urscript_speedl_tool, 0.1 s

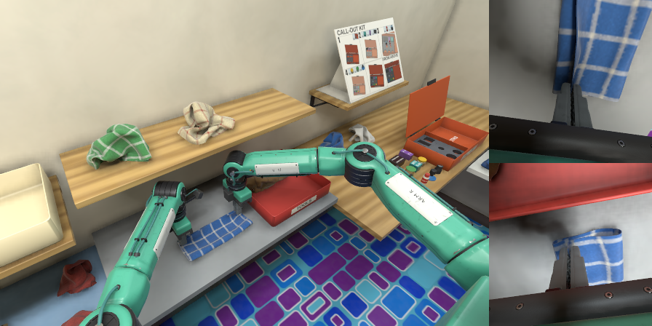R -30 735 672, 0 100 -1, 59 -1 -81, 2. L -207 736 542, 3 100 -1, 59 -3 -81, 2. Base. Camera 1605, 0 61 79, 100 1 0

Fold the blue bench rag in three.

speedl(in_tool([-0.005, -0.015, 0.011, -0.22, -0.01, 0.00]), a=5) # right
rq_move(255) # right
speedl(in_tool([0.000, -0.019, 0.012, -0.23, -0.03, 0.01]), a=5) # left
rq_move(243) # left
set_base([0.000, 0.000, 0.00])
